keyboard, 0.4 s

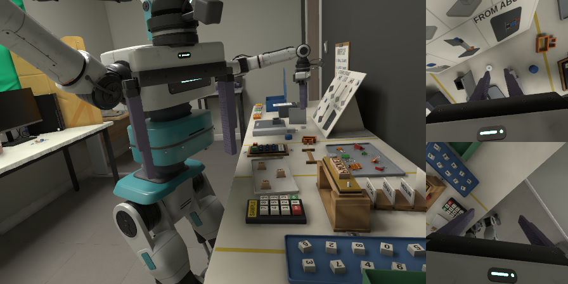R -49 137 389, 0 100 0, -88 0 -47, 128. L 420 254 1291, 0 100 -1, -47 -1 -88, 40. Base. Camera 378, -3 29 96, 99 12 0

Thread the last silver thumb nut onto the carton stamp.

L> d6 f63 w29 q11
